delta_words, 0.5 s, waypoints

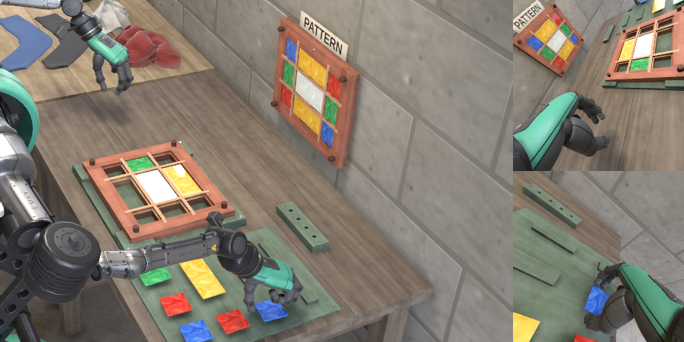R 103 1139 1204, 2 100 1, 92 -2 38, 56, tips 15 11 124, 24 82 125, 7 83 125, -10 41 66, -21 39 60. L -295 1043 1856, 0 100 0, -96 0 29, 26, tips 15 -26 125, 24 -67 126, 7 -67 125, -10 -40 66, -22 -39 59. Base. Camera 1159, 4 57 82, 100 -7 0

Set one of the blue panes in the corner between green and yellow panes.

R down 2 tipaway 0 close 28t501523497i499487499m499488498r500500497l500500498 L right 0 open 1t499500500i500500500m500500500r500499500l500500500
